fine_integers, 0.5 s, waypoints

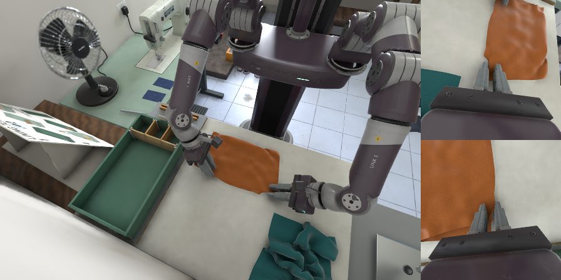R 555 -125 23, 15 44 -88, 97 9 21, 20. L 548 89 19, -4 -71 -70, -100 -3 9, 15. Base. Camera 814 15 657, -49 -25 -84, -39 92 -4
55460,-12514,2251,-18860,-21810,-6607,1982,54750,8879,1935,17928,-16696,6612,1541,0,0,0

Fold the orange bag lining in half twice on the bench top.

55490,-12501,2108,-18854,-21813,-6607,1989,54422,8687,3075,17933,-17088,7134,3641,-32,43,-3
